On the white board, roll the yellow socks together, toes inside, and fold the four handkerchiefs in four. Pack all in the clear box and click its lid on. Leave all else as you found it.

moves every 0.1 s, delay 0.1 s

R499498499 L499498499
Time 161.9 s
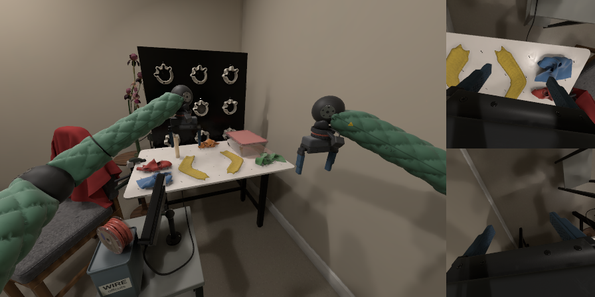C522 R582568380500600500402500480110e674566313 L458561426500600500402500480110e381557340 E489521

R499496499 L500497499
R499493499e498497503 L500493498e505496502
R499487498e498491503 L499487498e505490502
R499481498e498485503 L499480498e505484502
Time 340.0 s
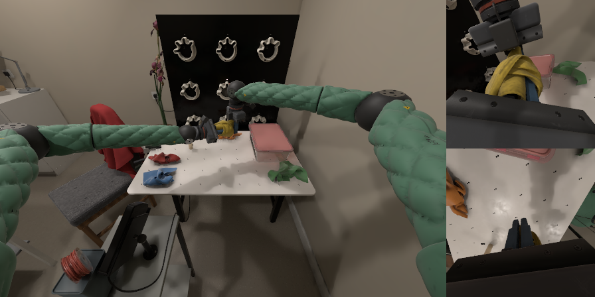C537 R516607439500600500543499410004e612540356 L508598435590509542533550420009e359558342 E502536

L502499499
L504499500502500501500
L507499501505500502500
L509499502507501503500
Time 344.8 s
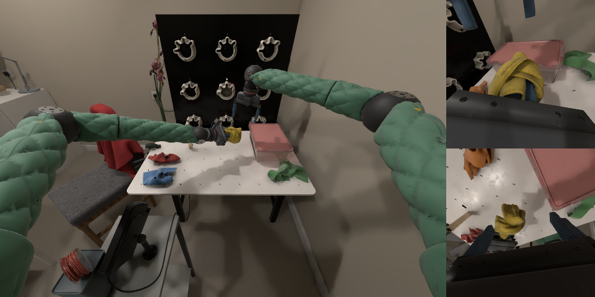C537 R528594452485599494595513472110e615542355 L520617447587525542531538413005e379550354 E502536

R496507506500487505500 L504519505490498501500
R496508506501487506500 L502516502491498500500
R497510506502486506500 L501515501491498500500
R497513507502487506500 L500515500492497501500
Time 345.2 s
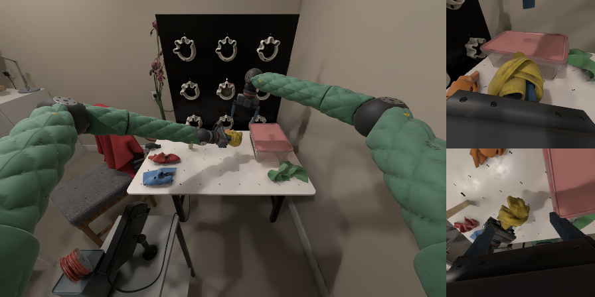C537 R526599455478597490597522494110e612547356 L520625449586531540534524409005e386545357 E502536

R497516507502487506500 L500513500493497501500
R497518507502487507500 L499515499493497500500
R497519507502487507500 L499514500492497500500
R497520506502487507500 L499514499492497500500
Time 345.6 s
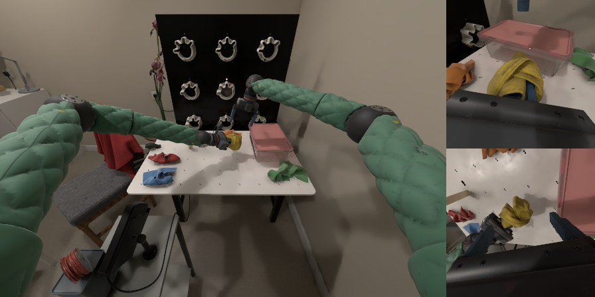C537 R525607459471595488594531512110e610553357 L520631450584536540537515408005e389544359 E502536

R498520506502487506500 L500512499493497500500
R498521505502487506500 L499513499493497500500
R497519504502487507500 L499512500492497500500
R496518502502487507500 L499511500492498500500
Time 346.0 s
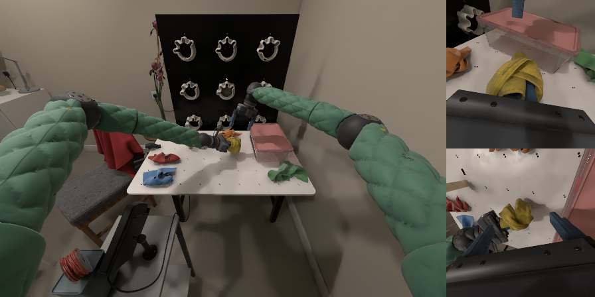C537 R524615461465592484588538528110e606561358 L519636450583539540541506409005e393542360 E502536

R495516502502488506500 L499510501493498501500
R495515501501492504500 L498508503496498501500e523500508
R494513501 L496508506e516509506
R492512500 L495507509e514512505
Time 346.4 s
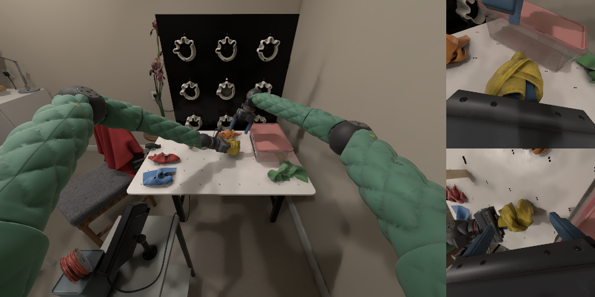C537 R521623462462590481582543539110e601566359 L518641453582542539543501410005e397541362 E502536

R491512500 L494507511e520509507
R492511501 L494506511e517511506
R493509501 L495505511500500500500e514514505
R494507501 L494506510e516514506
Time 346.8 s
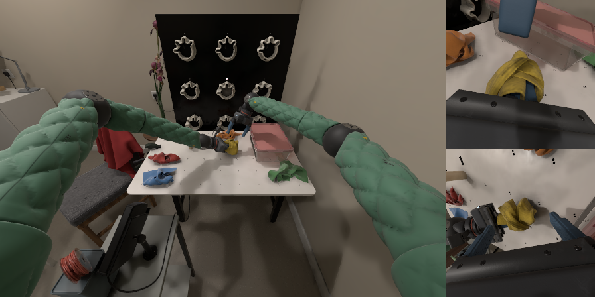C537 R518628463462590481582543539110e598568359 L516644458582542539542500409005e399544362 E502536

R495506500 L495507509
R496506500 L495508507
R496504501 L496506507e515514505
R497503501 L497505505e513515504
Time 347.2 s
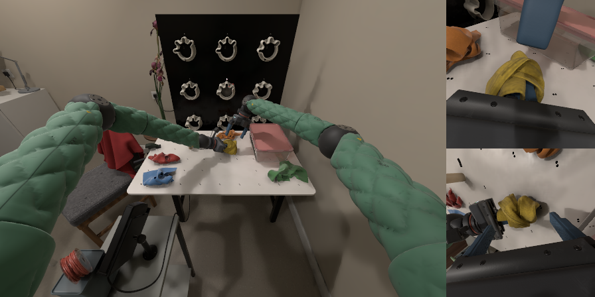C537 R516631464462590481582543539110e595570360 L514647461582542538542500409005e401547363 E502536

R498501500 L498503503e512514504
R499501498 Le513511504
L500497500
hold
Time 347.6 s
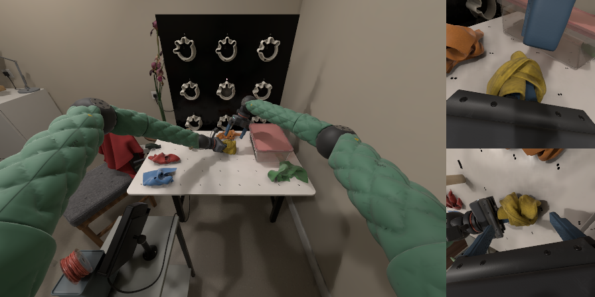C537 R516630464462591481582543539110e595570360 L514648462582542539542500409005e401548363 E502536

hold
hold
hold
hold
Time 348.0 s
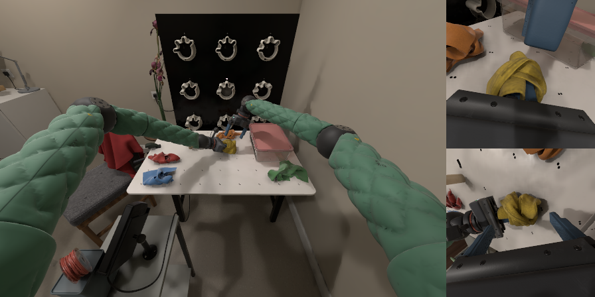C537 R516630464462590481582543539110e595569360 L514648462582542539542500409005e401548363 E502536

L499499499
hold
hold
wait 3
R500498499497506499494
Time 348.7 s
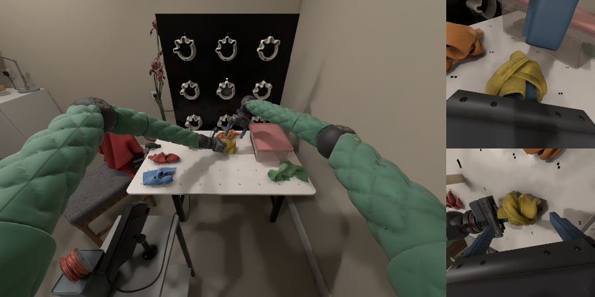C537 R516630464462590481582543539110e595569360 L513648463582542539542500409005e401548363 E502536

R500498499494512498488
R499497498492516498500
R499496498492516498493
R499496499492515498500
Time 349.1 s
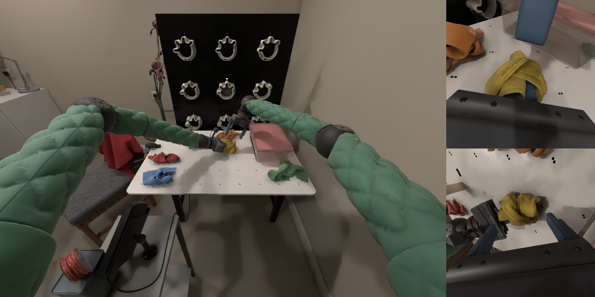C537 R515630464461590480588543520091e594569360 L513648463582542539542500409005e401548363 E502536

R498496499492515498494
R497496499492516498500
R498495499493516498494
R498495499493515498500
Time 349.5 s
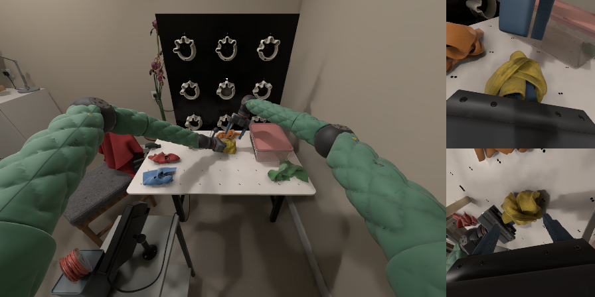C537 R514629464459589479591541496079e593569361 L513648463582542539542500409005e401548363 E502536

R498495499492515498493
R496496499492515498500
R496496499492515498494
R496496499492516498500
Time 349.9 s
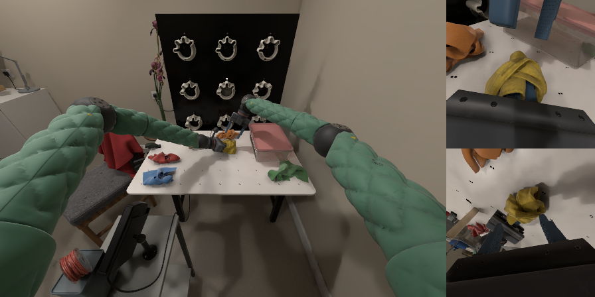C537 R513628465457587478589537472066e592568361 L513648463582542539542500409005e401548363 E502536

R496496499492516498494
R496496499492515498500
R496497499492515499495
R496498498492515498500
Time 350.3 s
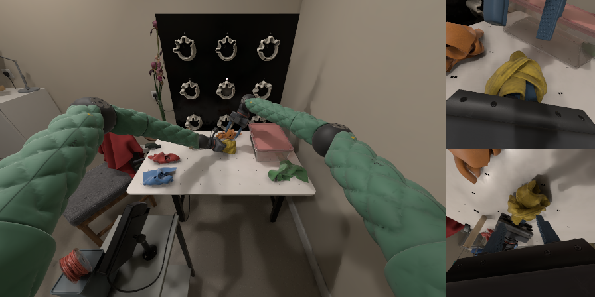C537 R511627465454586478581530449055e591568361 L513648463582542539542500409005e401548363 E502536

R495501497492514498494
R492502496492513498500
R491504495491513498495
R491504494491513498500
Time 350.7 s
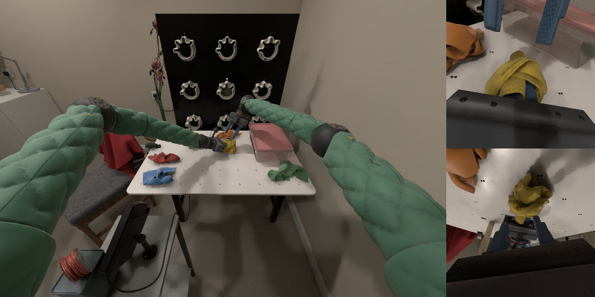C537 R508628464452585477569520431044e589569361 L513648463582542539542500409005e401548363 E502536

R492504493492513498494
R492504493492514498500
R493504494492514499495 L501499498
R494503495491514499500
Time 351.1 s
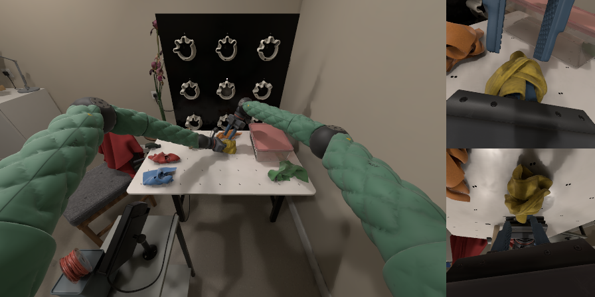C537 R505631462450583476555509417033e590571361 L513648462582542539542500409005e401548363 E502536

R496502496491513498500
hold
hold
R501498498500501500500
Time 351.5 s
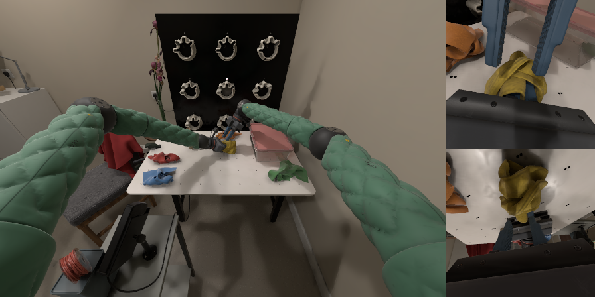C537 R503632461448582475543500410033e589572361 L514648462582542539542500409005e401548363 E502536

hold
R501498499
R500498499
R498500498
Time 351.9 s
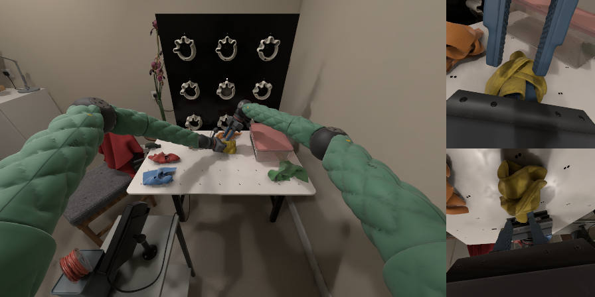C537 R503632461448582476542500409033e589572361 L514648462582542539542500409005e401548363 E502536

R496504496
R494508494
R492509494
R493508494
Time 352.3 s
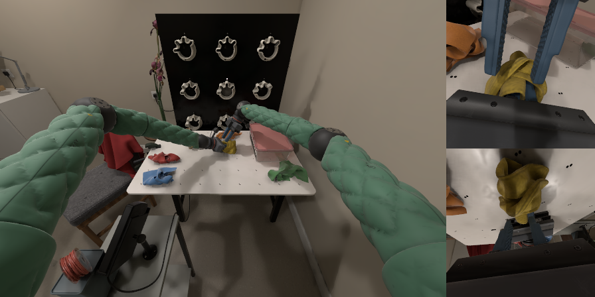C537 R501635460448582476542500409033e589573361 L514648462582542539542500409005e401548363 E502536

R494506495
hold
hold
hold
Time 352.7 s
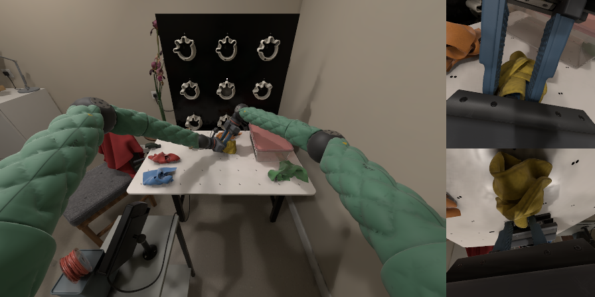C537 R499637459448582476542500409033e588574361 L514648462582542539542500409005e401548363 E502536

R501499498500500500492
hold
hold
hold
R500498499501500500490
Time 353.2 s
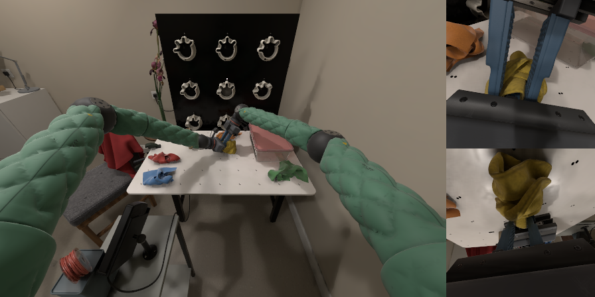C537 R499637459448582475542499409025e589575361 L513648463582542539542500409005e401548363 E502536

hold
hold
hold
R500498499500500501490
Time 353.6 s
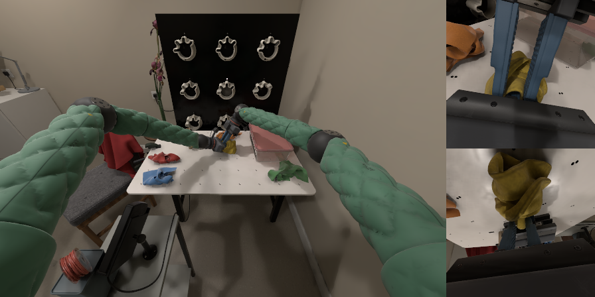C537 R499637459448582475542500409020e589574361 L513648463582542539542500409005e401548363 E502536

hold
R500498499501500500490
hold
hold
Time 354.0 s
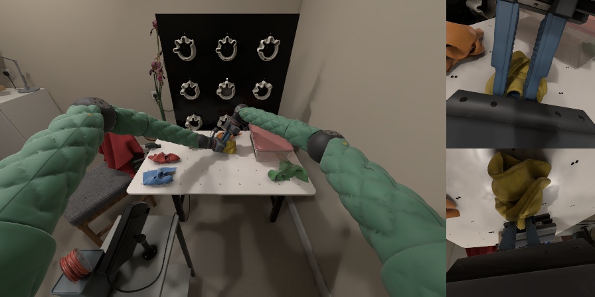C537 R499637459449582475542499409019e589574361 L513648463582542539542500409005e401548363 E502536

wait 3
R500498500500500501514
R500498500500500501504
R501498500501500500500
R502497500
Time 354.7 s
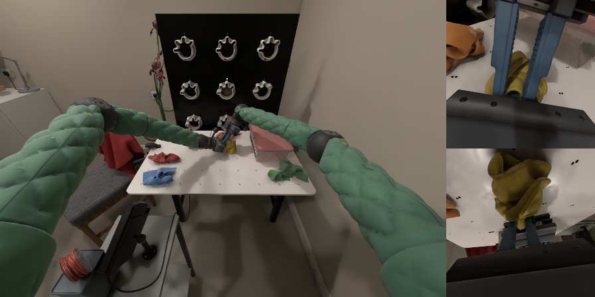C537 R499637459448582475543499409019e588575361 L513648463582542538542500409005e401548363 E502536

R503496500
R503496500
R502496500501500500490
R502497500501500500490
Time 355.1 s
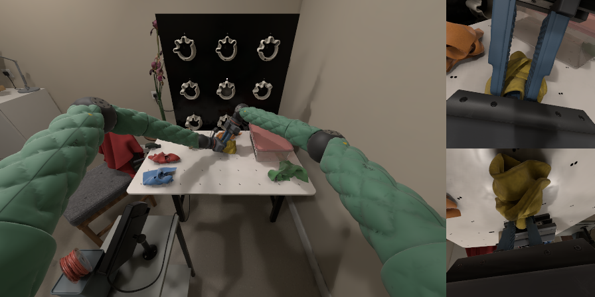C537 R500637459448582475543499410018e589574361 L514648463582542538542500409005e401548363 E502536

R501497500
R501498500500500500492
R500498500500500500492
R500498501
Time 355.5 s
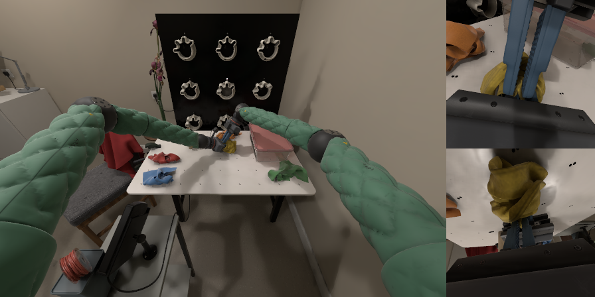C537 R500637459449582474543499410006e588574361 L513648463582542538542500409006e402547363 E502536

hold
hold
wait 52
L502498496501499500503
hold
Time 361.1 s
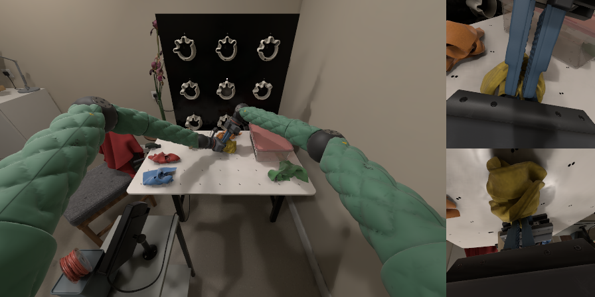C537 R500636459449582474543498410005e588574361 L513648463582542538542499409009e402548363 E502536

L501498497501499501504
R500498499501500501495
hold
R501498499
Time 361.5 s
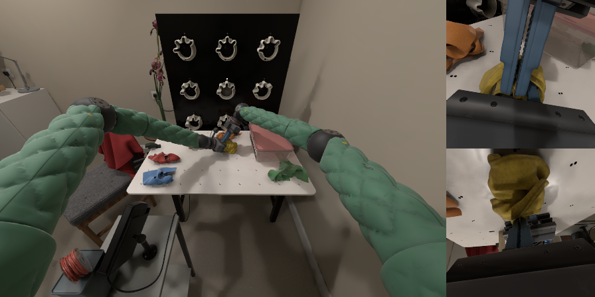C537 R500636459448582475543500410003e588574361 L514648462582542539543500410013e401548363 E502536

R501498499 L500499499500500500500
hold
R501498499 L499499498
L498497497
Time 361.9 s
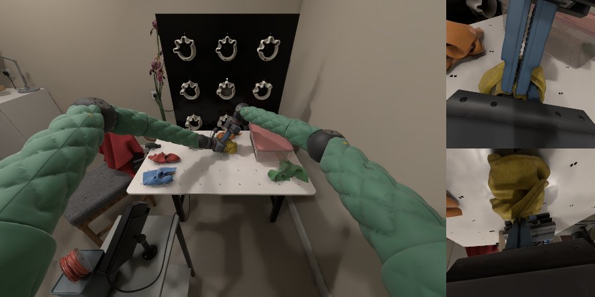C537 R500636460448582475543500410003e588574361 L513648462582542539543500410013e401548363 E502536

R501497498 L495496496
L492495495
L489494494
L488493493
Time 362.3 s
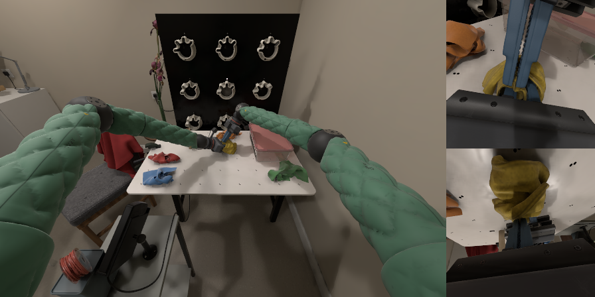C537 R500636459448582475543500410003e589574361 L510647461582542539543500410013e398546362 E502536

L489493493
L490493494
L491494495
L494496495
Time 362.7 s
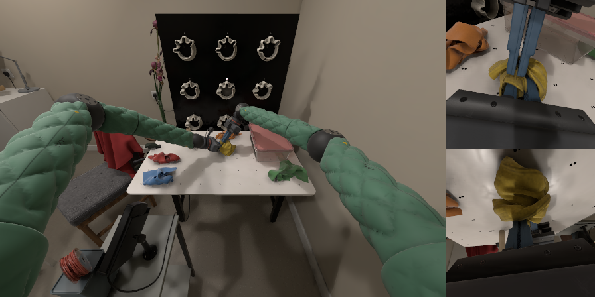C537 R500636460448582475543500410003e589574361 L506644459582542539543500410013e393544360 E502536

L497497497
L499498498
hold
hold
hold
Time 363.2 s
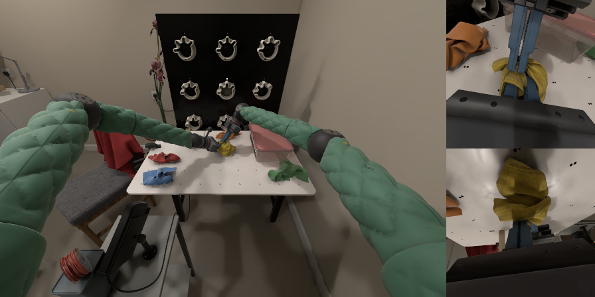C537 R500636460448582475543500410003e589574361 L505644459582542539543500410013e392543360 E502536

R501500499 L501500499
R501502499 L501502499
R501504498 L500504498
R501505498 L500505498
R501505498 L500505498
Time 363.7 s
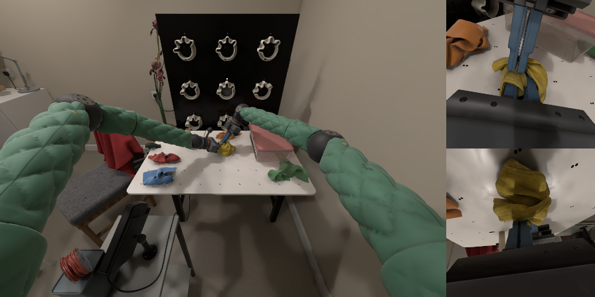C537 R500638460448582475543500410003e588575361 L505646458582542539543500410013e393545360 E502536

R501503499500500500514 L501503499
R501501499501500500506
hold
hold
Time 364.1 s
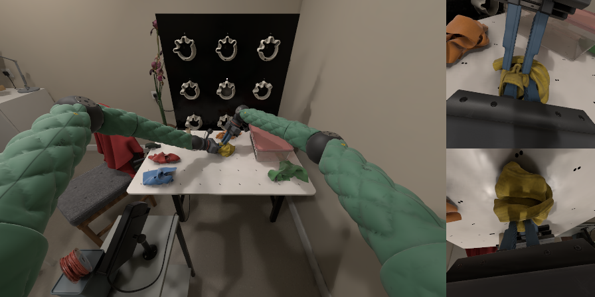C537 R500639460448582475543500410008e588576361 L505647459582542539543500410013e393546360 E502536

hold
hold
R501498498500500500508
hold
R501497499
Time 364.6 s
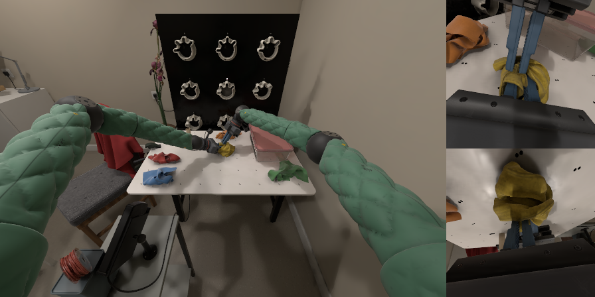C537 R500639460448582475543500410015e588576361 L505647459582542539543500410013e393546360 E502536

hold
hold
R500496498
R500494498
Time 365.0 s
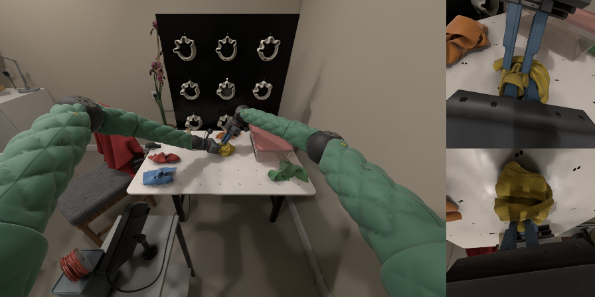C537 R500639460448582475543500410015e588575361 L505647459582542539543500410013e393546360 E502536

R500492498
R500492497
R497492494e486498503
R494492492499500502500
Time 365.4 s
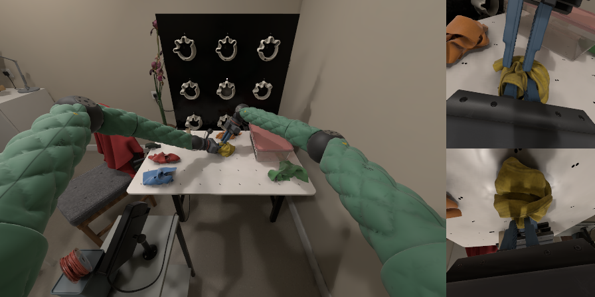C537 R500637459448582475543500410015e589574361 L505647459582542539543500410013e393546360 E502536

R490492488
R488493486499501502500
R488493486499500502500
R490495488499500503500
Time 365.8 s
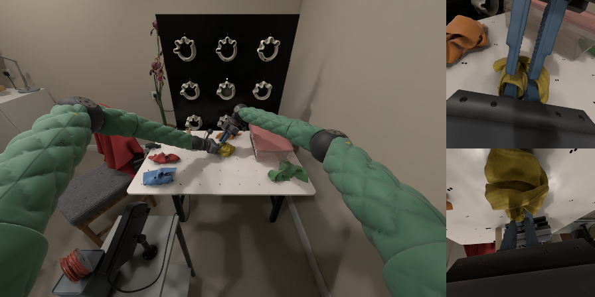C537 R495635455446580475542500409015e592574360 L505648459582542539543500410013e393546360 E502536

R493498492499500502500
R496501495
R497503497
R498504497
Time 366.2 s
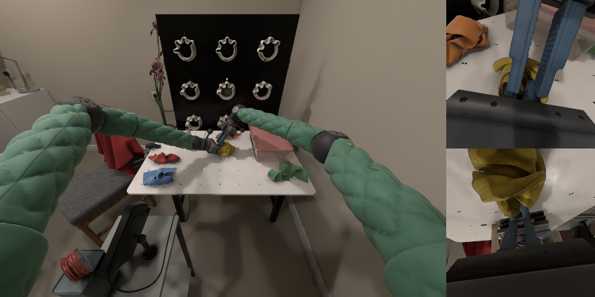C537 R492635452444579474542500409015e592575360 L505648459582542539543500410013e393546360 E502536

R498503498
R499502498
hold
hold
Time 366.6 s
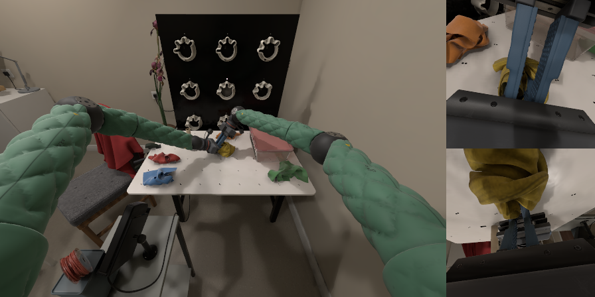C537 R491637452444579474542500409015e591576360 L505648459582542539543500410013e393546360 E502536

hold
hold
R500500498 L499498498
L497497497
R500501498 L495496496
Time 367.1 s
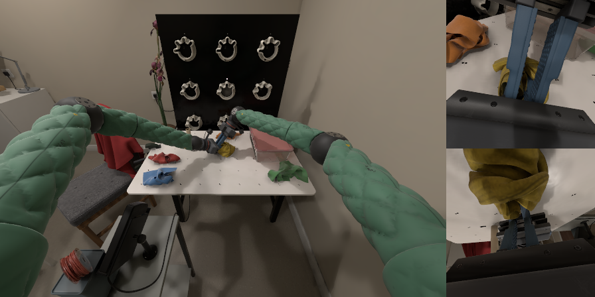C537 R491637452444579474543500409015e591576360 L505648458582542539543500410013e392547360 E502536

R501502498 L494495495
L492495495
R502503499 L491494495
R502503499 L490495495
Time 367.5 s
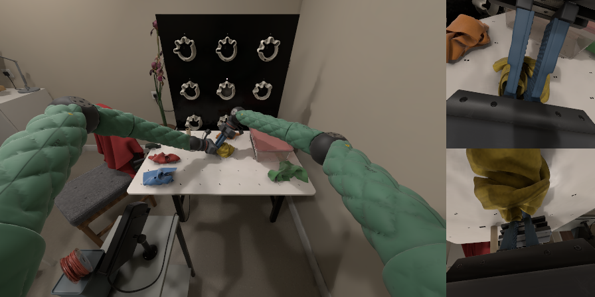C537 R491637452444579474543500410015e591576360 L502647457582542539543500410013e389545359 E502536

R502504499 L491495494
L491496494
R502503499 L492495495
L493496496
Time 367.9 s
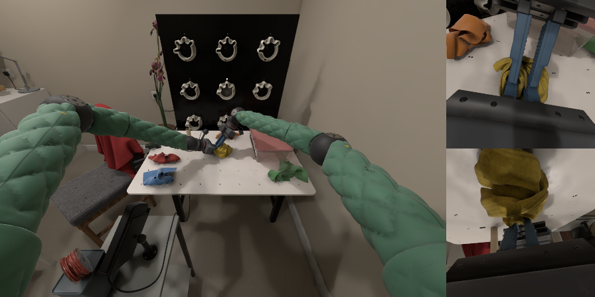C537 R491638452444578473543500410016e591577360 L498646455582542539543500410013e386544357 E502536

L496496496
L498497497
R501500498
hold
hold
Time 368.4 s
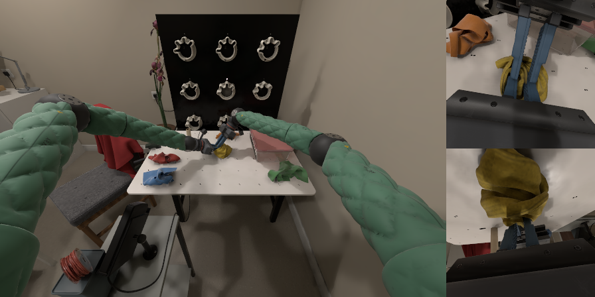C537 R491639452444579474542500409015e591577360 L497646455582543539543500410013e385543357 E502536

hold
L499497498
L498497498e506507503
R501500499 L496497497e504507502
R501501499 L494496496e504504502
R501502499 L493496494
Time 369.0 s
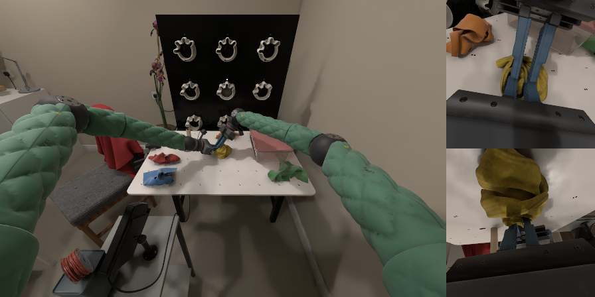C537 R491639452444579474543500410015e591578360 L496646454582543539543500410013e384544356 E502536

R501501499 L492494495
L490495494
R501502499 L490495494
L491495494
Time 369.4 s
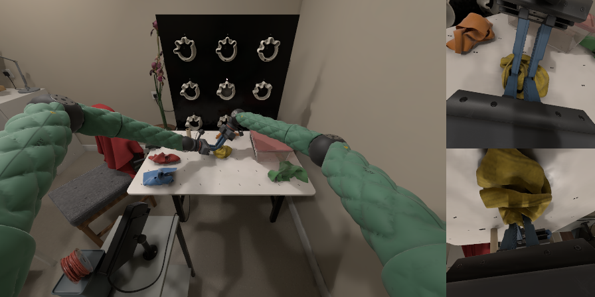C537 R491640452444579473543500410015e591578360 L493645453582543539543500410013e380543354 E502536

R501501499 L492495495
R501500499 L491495494
R501500498 L490496493
R501500498 L489495493
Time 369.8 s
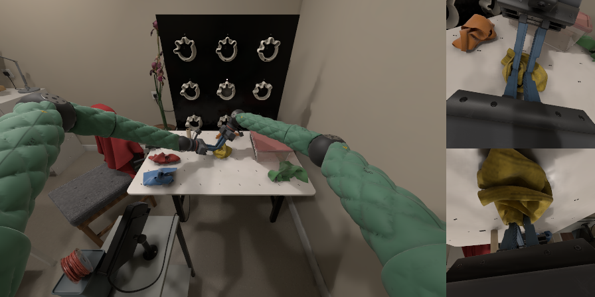C537 R492642452444579474543500409015e591578360 L488643451582542539543500410013e377541352 E502536

L488494493
R500499499 L488494493
L489494493
R501499499 L493495495
